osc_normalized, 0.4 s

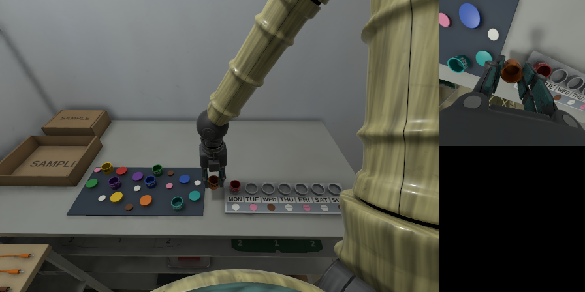R 528 -195 92, 0 0 -100, -32 -95 -1, 37. Base. Head -24 42. Camera 126 -34 639, 67 -31 -67, -41 -91 0

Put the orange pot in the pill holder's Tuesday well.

[-0.190, -0.541, -0.009, 0.000, 0.000, 0.000, 0.50, 0.000, 0.000, 0.000, 0.000, 0.000]
